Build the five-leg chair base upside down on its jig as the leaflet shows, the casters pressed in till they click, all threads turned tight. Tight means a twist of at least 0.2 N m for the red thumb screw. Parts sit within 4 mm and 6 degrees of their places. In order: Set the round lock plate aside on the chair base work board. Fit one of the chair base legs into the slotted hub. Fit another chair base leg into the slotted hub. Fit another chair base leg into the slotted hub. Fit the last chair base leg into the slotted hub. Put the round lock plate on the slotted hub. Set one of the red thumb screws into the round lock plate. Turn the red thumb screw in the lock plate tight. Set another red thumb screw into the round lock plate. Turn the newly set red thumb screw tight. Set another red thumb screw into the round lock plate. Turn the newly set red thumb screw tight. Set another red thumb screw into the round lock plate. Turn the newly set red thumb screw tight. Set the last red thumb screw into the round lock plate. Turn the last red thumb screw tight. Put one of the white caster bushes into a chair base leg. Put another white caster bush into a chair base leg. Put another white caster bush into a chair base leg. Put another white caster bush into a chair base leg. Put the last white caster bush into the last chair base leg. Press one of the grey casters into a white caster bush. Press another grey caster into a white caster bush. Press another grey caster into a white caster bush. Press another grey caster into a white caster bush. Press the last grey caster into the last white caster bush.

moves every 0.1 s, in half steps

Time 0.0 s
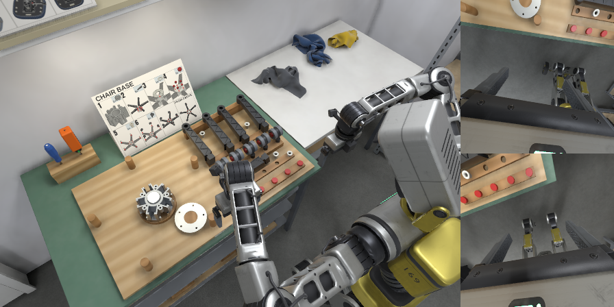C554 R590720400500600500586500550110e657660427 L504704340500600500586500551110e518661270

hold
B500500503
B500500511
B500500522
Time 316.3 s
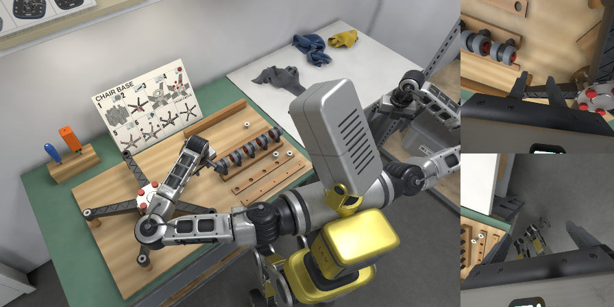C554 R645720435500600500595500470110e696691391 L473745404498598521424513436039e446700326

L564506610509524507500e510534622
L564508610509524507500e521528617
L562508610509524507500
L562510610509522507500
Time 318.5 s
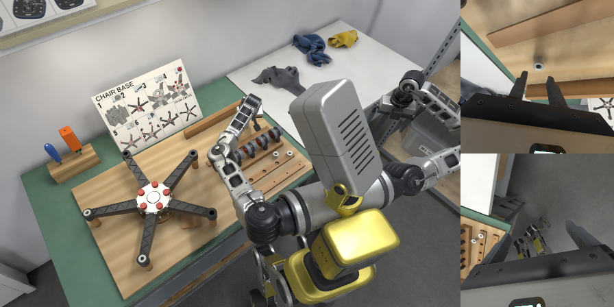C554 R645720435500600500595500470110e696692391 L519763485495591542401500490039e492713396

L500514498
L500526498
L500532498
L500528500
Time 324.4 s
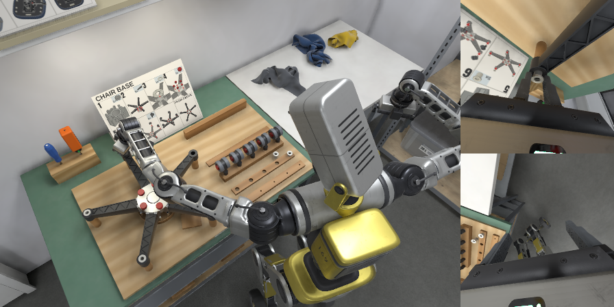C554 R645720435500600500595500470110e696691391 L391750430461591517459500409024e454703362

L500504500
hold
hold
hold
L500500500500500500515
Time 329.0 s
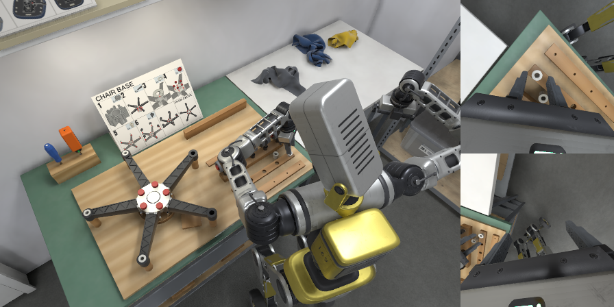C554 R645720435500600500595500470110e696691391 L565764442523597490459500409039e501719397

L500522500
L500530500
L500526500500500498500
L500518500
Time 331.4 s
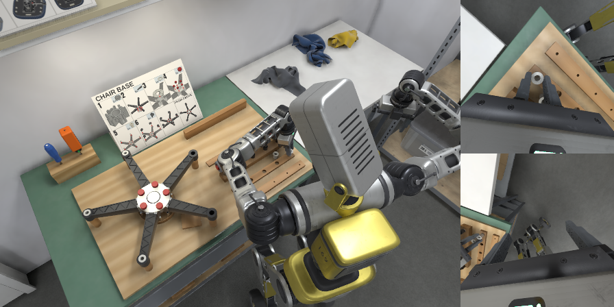C554 R645720435500600500595500470110e696691391 L565768442524597490459500409024e501721396

L487444488
L475436475e464472498
L458434459498502500500e445474488
L440440443498504500500
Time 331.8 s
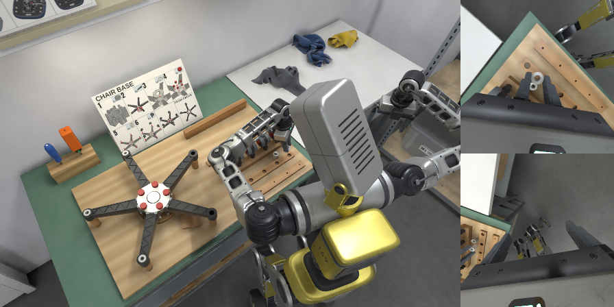C554 R645720435499600500595500470110e696691391 L557753435524597490458501409024e493715395

L425448431498506500500
L418456422498506500500
L413466416498504502500
L411474413498506502500e408472427
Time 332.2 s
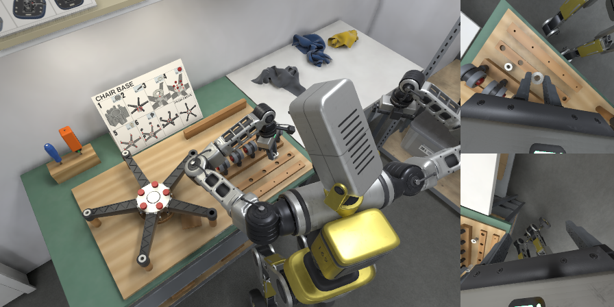C554 R645720435499600500595500470110e696692391 L539744418523597489455501411024e474714384

L411480413498506500500e409466415
L409484413498506500500
L409488413498506500500
L409490413498506500500
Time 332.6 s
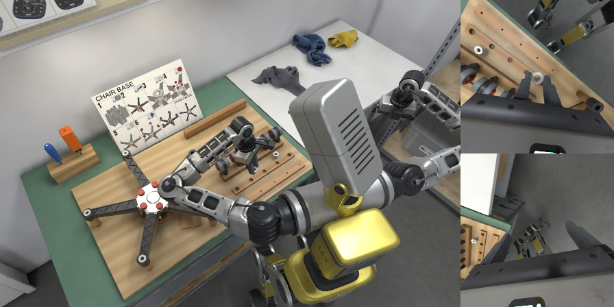C554 R645720435499600500595500470110e696691391 L519740399523597488451501413024e456709363

L408496411498506500500
L408498411498506502500
L409502413498506502500
L411506415498506500500
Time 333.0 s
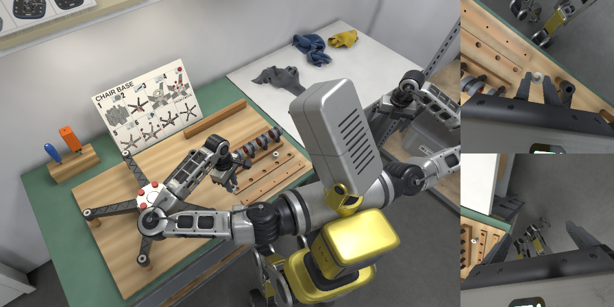C554 R645720435499600500595500470110e696691391 L501740382522597487448500414024e447702333

L420508422
L431510434500504500500
L445512449500504502500
L460514463
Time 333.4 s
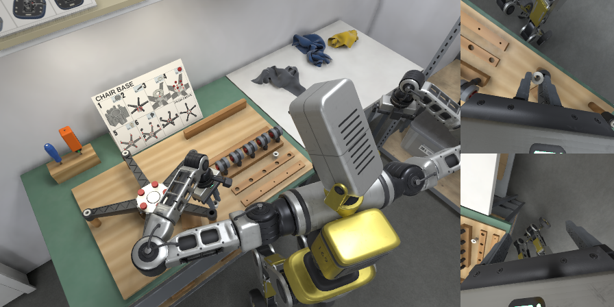C554 R645720435499600500595500470110e696691391 L485742366521597486446500416024e450691307

L474514477
L485512488500502500500
L494506495
hold
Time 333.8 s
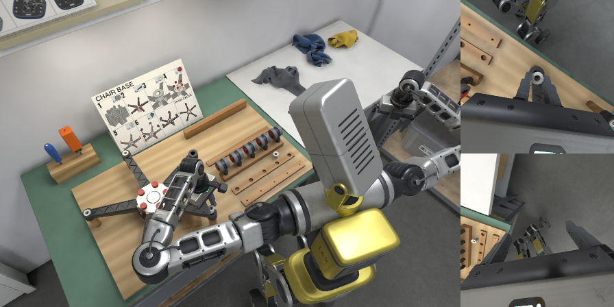C554 R645720435500600500595500470110e696691391 L482744364521597486445500417024e452688302

L500500500
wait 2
L500502500
L500504500
L500508500
L500512500
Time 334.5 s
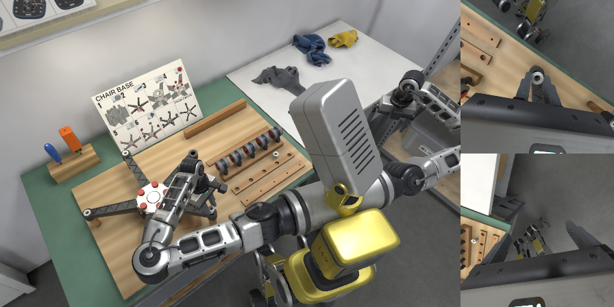C554 R645720435500600500595500470110e696691391 L482745364521597486445500417024e452688302

L500518500
L500522500
L500520500
L500516500
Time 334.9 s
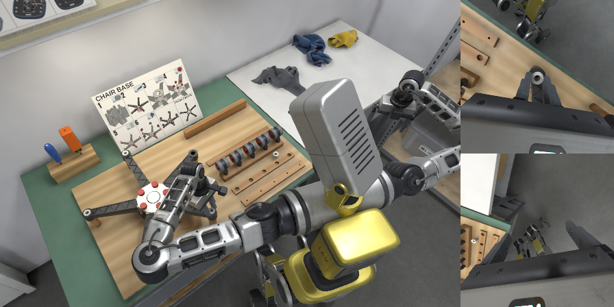C554 R645720435500600500595500470110e696691391 L482750364521597486445500417024e452688302

L500510500
L500506500
hold
hold
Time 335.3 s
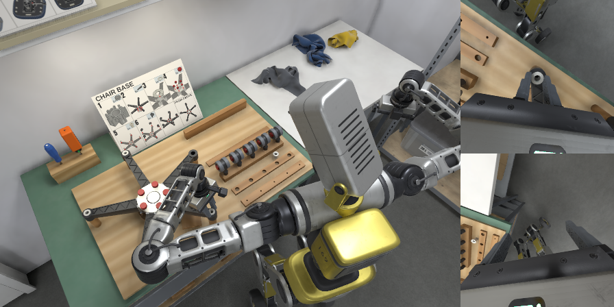C554 R645720435500600500595500470110e696691391 L482751364521597486445500417024e451688302

hold
L500500500500500500515
hold
hold
hold
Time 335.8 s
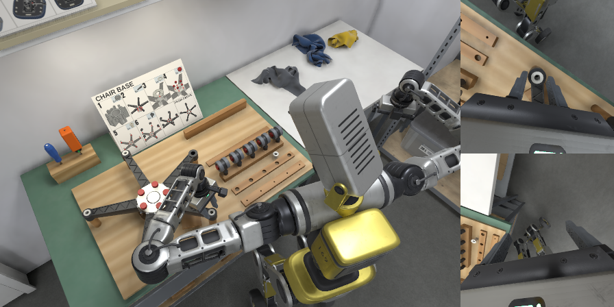C554 R645720435500600500595500470110e696691391 L482751364521597486445500417039e451688302

L500494500
L500486500
L509478509
L523472527502504502500
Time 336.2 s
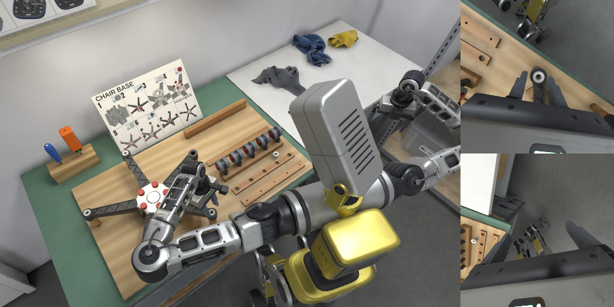C554 R645720435500600500595500470110e696691391 L484748365521597486444500417039e451688303

L539472547504512502500
L557480567506516503500
L571488583508518503500
L580494594509520505500e500566659
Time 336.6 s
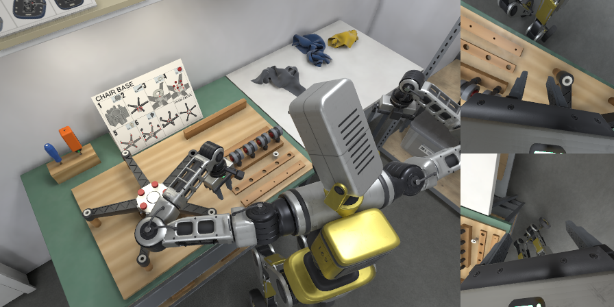C554 R645720435500600500595500470110e696691391 L497743381517598489434503425039e447701325

L585498598509522505500e519552665
L587502599509524505500e540540660
L587506599507524505500e552512647
L585512598507522505500e558488629
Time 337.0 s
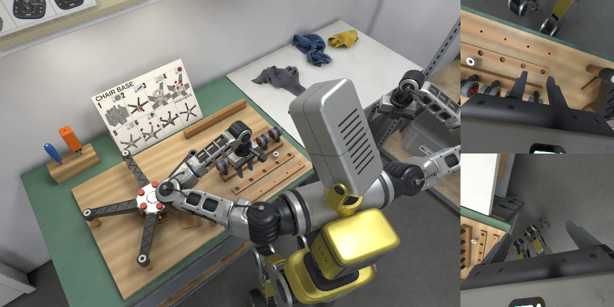C554 R645720435500600500595500470110e696691391 L516744403511599492422503438039e454709360

L585516598509522505500e563480614
L585520598509522505500e576488605
L583524598509522507500
L582532596507524507500
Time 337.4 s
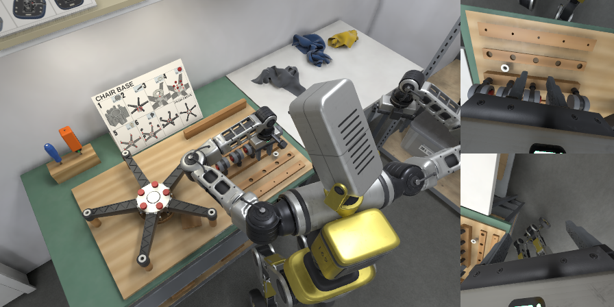C554 R645720435500600500595500470110e696691391 L535749424504600496412502452039e471706384

L575540587507522505500
L564544574508518503500
L548546556506512503500
L532548538504508502500
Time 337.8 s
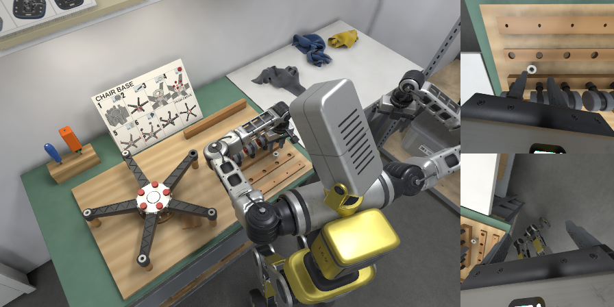C554 R645720435500600500595500470110e696691391 L548758439500600499407500462039e489709395

L518542522502506500500
L507530511
L500518504
hold
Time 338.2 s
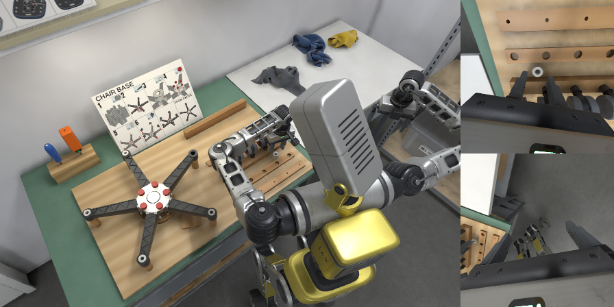C554 R645720435500600500595500470110e696691391 L549764441500600500407500464039e493711396

L500502500
hold
hold
L500506500
L500512498
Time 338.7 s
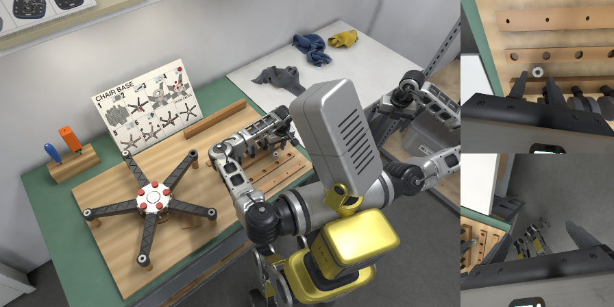C554 R645720435500600500595500470110e696692391 L549765441500600500407500464039e493712396

L500524498
L500530500
L500528502
L500520500
